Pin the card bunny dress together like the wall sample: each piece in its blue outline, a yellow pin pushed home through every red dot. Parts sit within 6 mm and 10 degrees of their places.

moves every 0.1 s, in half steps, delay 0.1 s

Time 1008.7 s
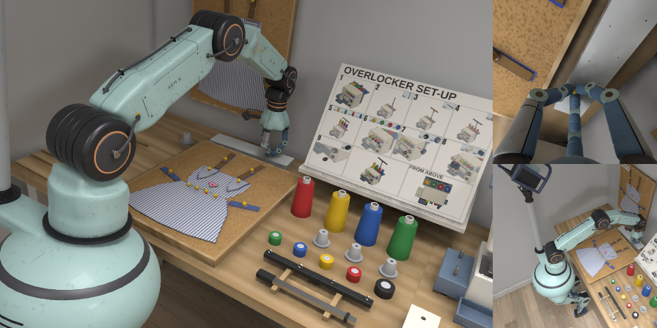C530 R530663561500600500552500585005t500490646i510505646m491505646e485561499

hold
Rt500502499i496498498m504498498
Rt500499500i499500500m500499500
Rt500498500i502501500m498501500
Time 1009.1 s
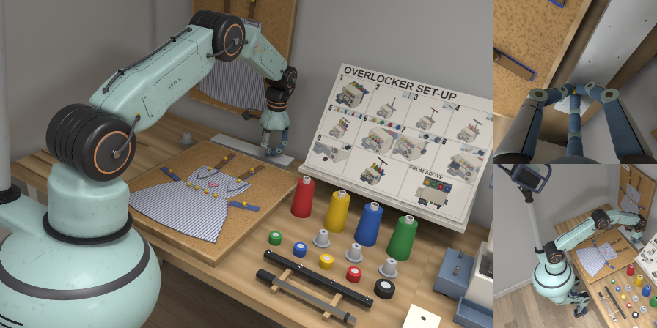C530 R530663561500600500552500585006t500489646i510505646m490506646e485561499

Rt500496500i504502500m496502500
hold
hold
Ri501501500
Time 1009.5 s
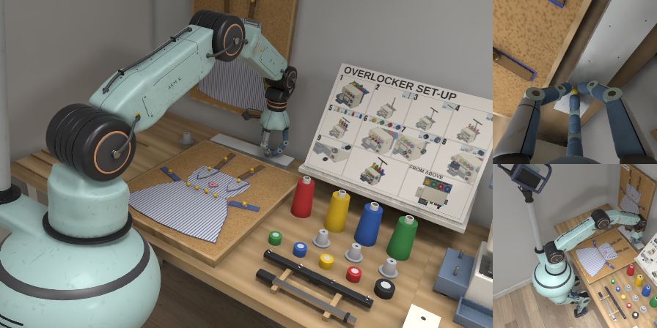C530 R530663561500600500552500585014t500485646i513507646m487507646e485561499

Rt500499500i501501500m499501500
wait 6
R502498501
hold
hold
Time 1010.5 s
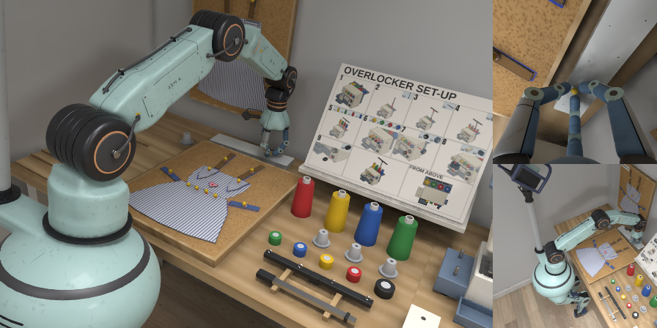C530 R531663562500600500552500585016t500484646i514508646m486508646e485561499

hold
hold
R500502500
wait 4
Rt500504500i496498500m504498500
hold
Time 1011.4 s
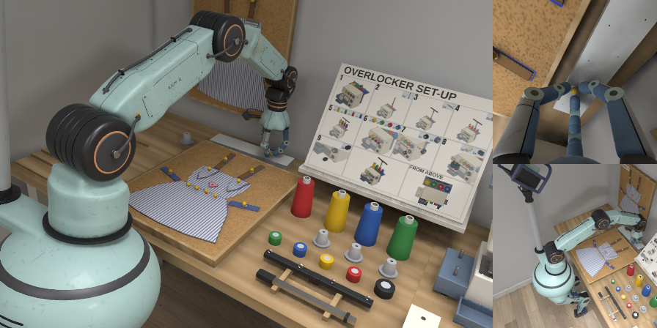C530 R531663562500600500552500585016t500484646i514508646m486508646e485561499

Rt500504500m504498500
Rt500504500i496498500m504497500
Rt500499500i496498500m504497500
Rt500499500i496498500m500499500
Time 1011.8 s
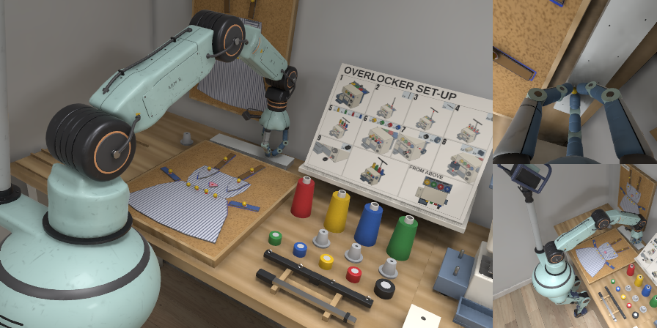C530 R531663561500600500552500585007t500488647i510506647m490506647e485561499

Rt500502499i498499499m503498498
Rt500507498i495498497m507497496
Ri495497496
Rt500505498
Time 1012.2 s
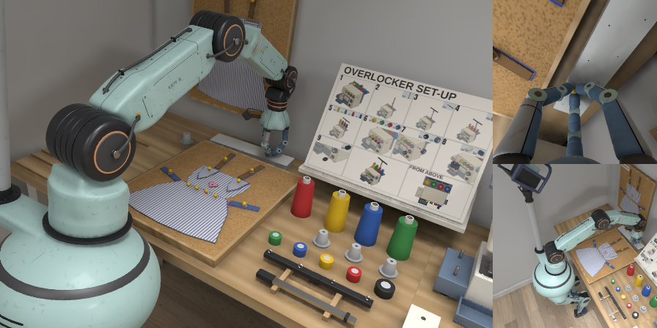C530 R531663562500600500552500585006t500489647i509505647m490506647e485561499

Ri494497497m506496497
hold
hold
hold
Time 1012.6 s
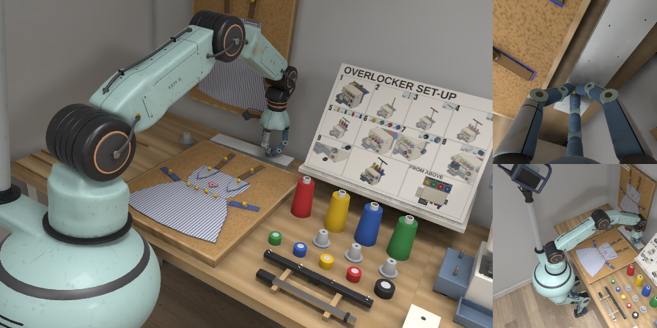C530 R531663561500600500552500585005t500489647i509505646m490506647e485561499

R500498500
R500494500
R500488500
R500482500
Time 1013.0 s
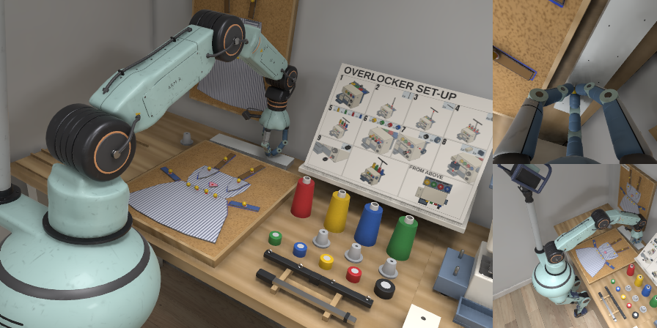C530 R531662561500600500552500585005t500489647i508505646m490506647e485560498

R500476500
R500474500
R500480500
R500490500
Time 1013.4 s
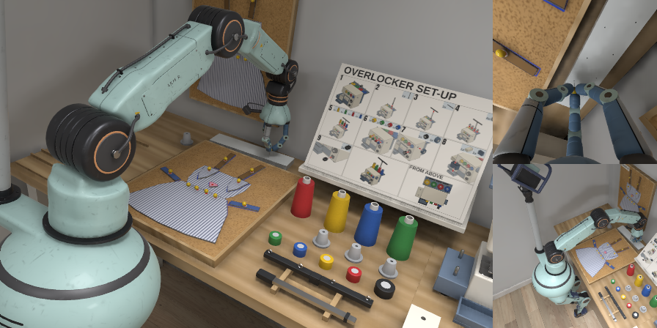C530 R531657561500600500552500585005t500489647i508505646m490506647e484558498

hold
hold
hold
R487486485
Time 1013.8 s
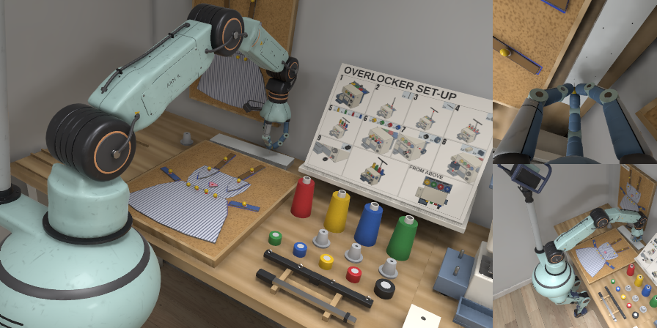C530 R531657561500600500552500585005t500489647i508505646m490506647e484558497

R472476468
R453480446501500496500t500505498i494498497m507496496
R438494430501500496500
R431500422501500496500
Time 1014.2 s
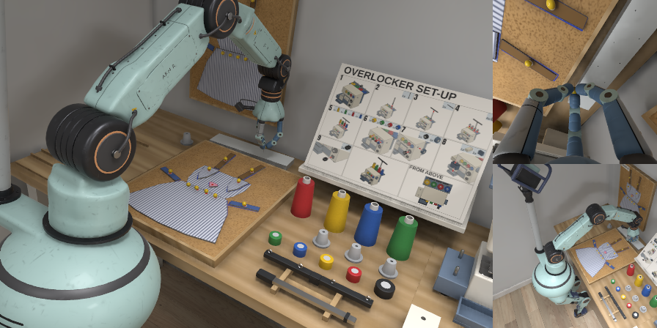C530 R521653551502600501552498585005t500489647i508505646m490506647e478543491

R430502421501500496500m508496496
R431500419499500494500t500506497i493497496m509496495
R431500419499500494500i493496496m509495495
R430502421501500496500
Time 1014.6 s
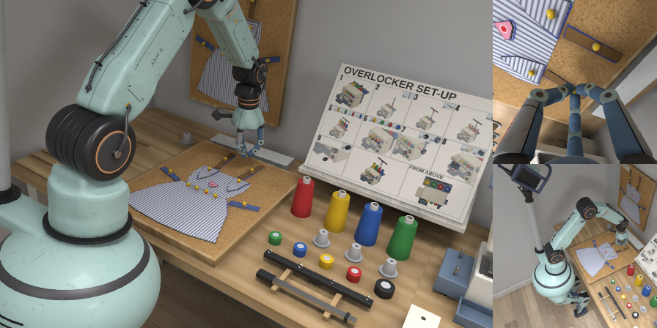C530 R507653534507600502552494585005t500490646i508505646m491506647e469528482

R431502419501500496500i494497497m508496496
R434502422499500494500t500504497i495498497m507496496
R436502426499500494500t500504498
R450500441
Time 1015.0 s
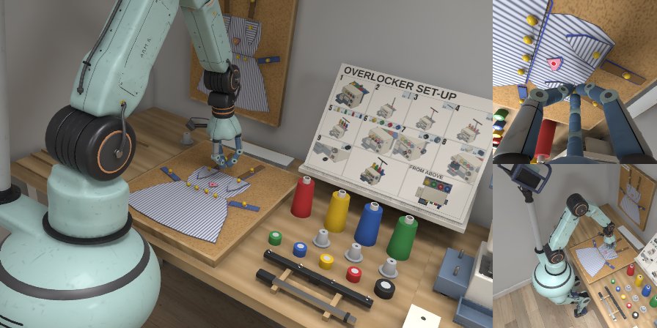C530 R492654516511599504551491585005t500489646i508505646m491506647e461519473

R465500460500500500500
R482502481500500500500
R495502494
hold
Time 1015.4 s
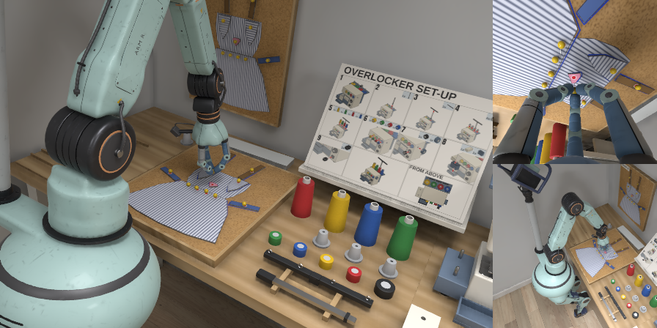C530 R487654511512599504551490585005t500489646i509506646m491506647e458517470

hold
R500500500
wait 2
R502508501497500500500
R504518501496500502500
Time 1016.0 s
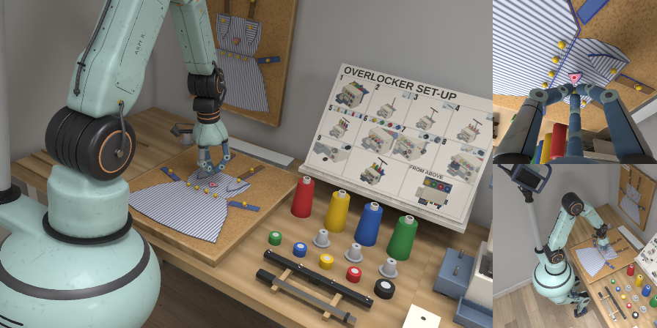C530 R487654511512599504551491585005t500489646i509506646m491506647e459517471

R504520501
R500516500
R498510499
hold
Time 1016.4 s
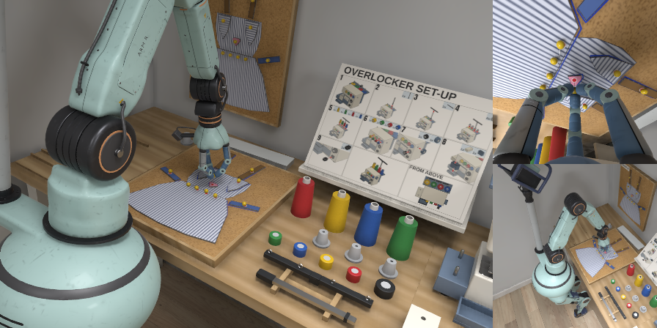C530 R488658511511599502551493586005t500489646i509506646m491506647e461519473

hold
hold
R500502500
hold
hold
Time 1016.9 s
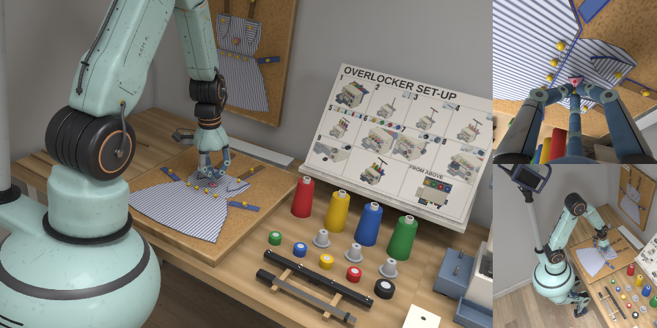C530 R488658511511599502551493586005t500489646i509506646m491506647e461519474

hold
R500502500
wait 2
Ri495498498m507497497
R500502500
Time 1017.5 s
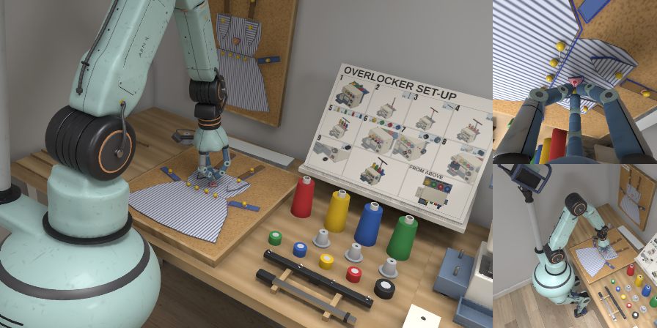C530 R488659511511599502551493586005t500489646i509506646m491506647e461520474

hold
R500500500
hold
hold
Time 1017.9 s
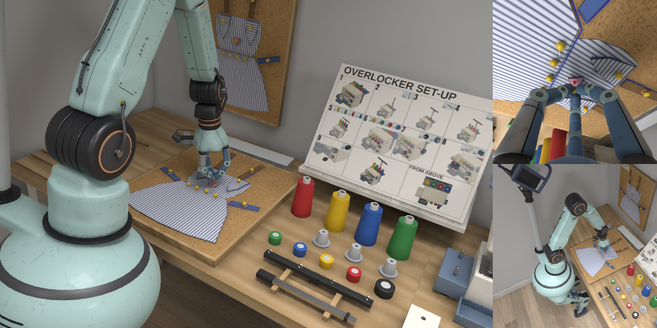C530 R488659511511599502551492586005t500490646i509506646m491506647e461520474

hold
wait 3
Rt501509495i488495493m513493492
R500502500t501515491i480490487m520488485
Rt501519488i476487482m525485480
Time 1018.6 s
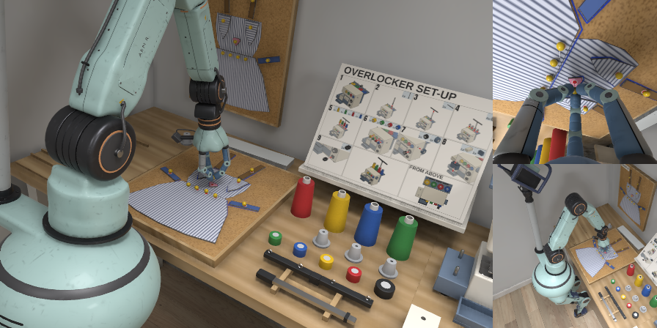C530 R488659511511599502551492586004t500491646i508506646m492506647e461520474

Rt501518489
Rt501518489i478488483
Rt501518489
Rt501518489i478488484m524485482
Rt501518489
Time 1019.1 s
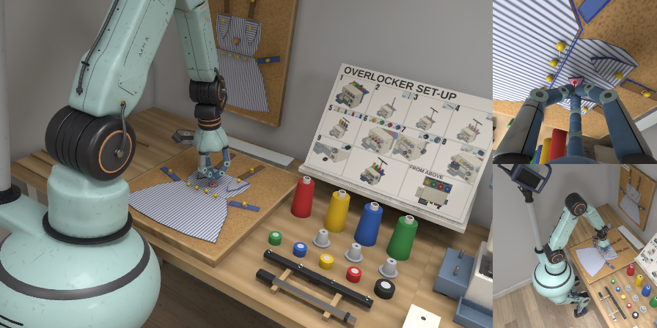C530 R488659511511599502551492586003t500491645i507505646m492506646e461520474

R500500500
R500498500
hold
hold
hold
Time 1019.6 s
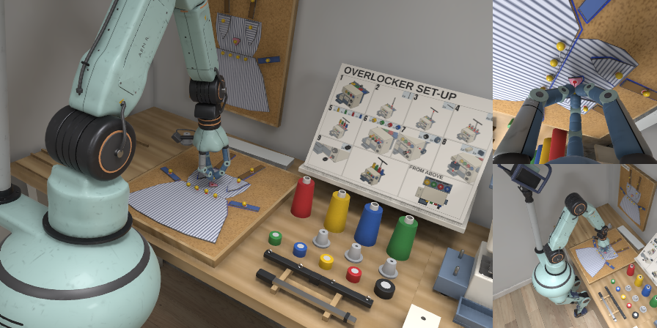C530 R488659511511599502551493586003t500491645i507505646m492506646e461520474

Rt501514492i483492489m519488487
Rt501511494i487494492m515490490
Rt501508496i490496495m512492493
Rt501507497i492497496m510493494
Rt501506497i493497496m509494494
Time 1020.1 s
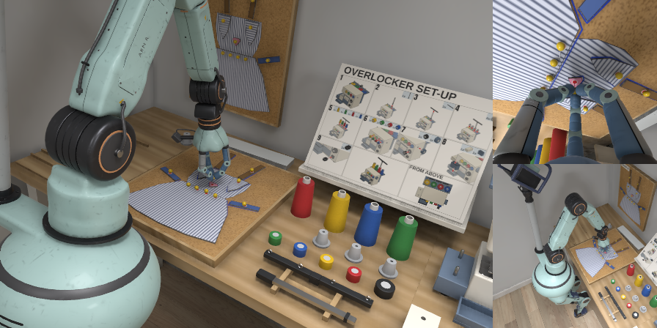C530 R488659511511599502551493586004t500490646i508506646m491506647e461520474

Rt501505497i494498497m508494495
Rt501505497m508495495
Rt501504498i494498497m507495496
Rt501506497i493496496m510494494
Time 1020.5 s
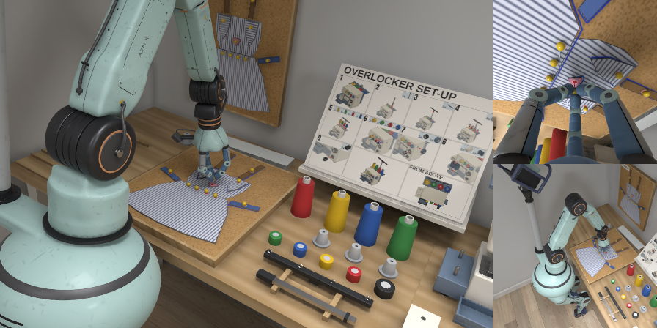C530 R488659511511599502551493586005t500490646i508506646m491506647e461520474

Rt501512494i485492491m517489489
Rt501519489i477487483m525485481
Rt501519489
Rt501518489
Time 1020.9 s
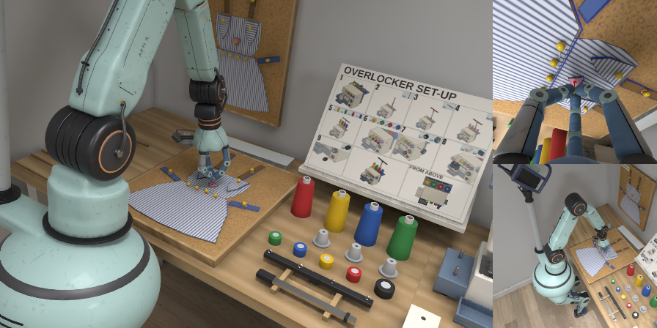C530 R488659511511599502551492586000t500494644i504505645m495504645e461520474

Ri481487484m520488484
hold
hold
R502500501
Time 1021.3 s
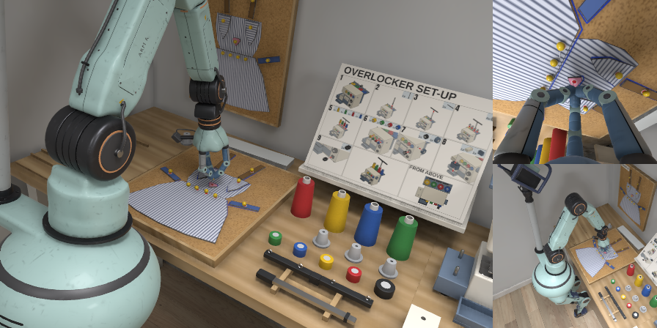C530 R488659511511599502551492586000t500494644i505505645m494503645e461520474

R500500503m521488483
R500502503
R500502503t500516490i479486483m523487482
Rt500515491i481487484m522488483
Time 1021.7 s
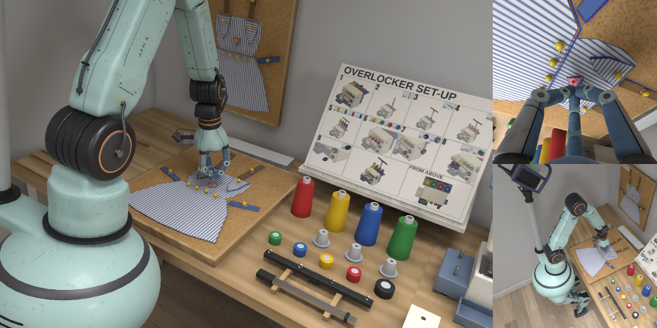C530 R488659511511599502551493586000t500493644i505504645m494503645e461520474

hold
hold
R500502497502500497500t500501499i496496498m506498497
R500502497505500496500t500508495i487491491m514492490
